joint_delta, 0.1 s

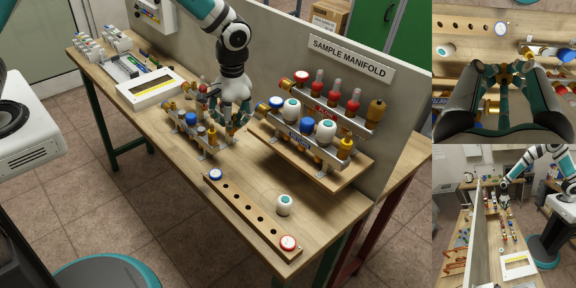R joints 21 33 101 0 45 -59, 567 -196 191, 0 -1 -100, 78 63 0, 28, tips 0 -21 146, 21 -7 146, 13 18 146, -13 18 146, -20 -7 146. Torso joints 842. Base. Camera 93 -744 768, 45 59 -68, 78 -62 -2

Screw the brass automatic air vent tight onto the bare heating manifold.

R459509449504545450485t500511494i486505492m489485490r509487492l515505492 B500500500
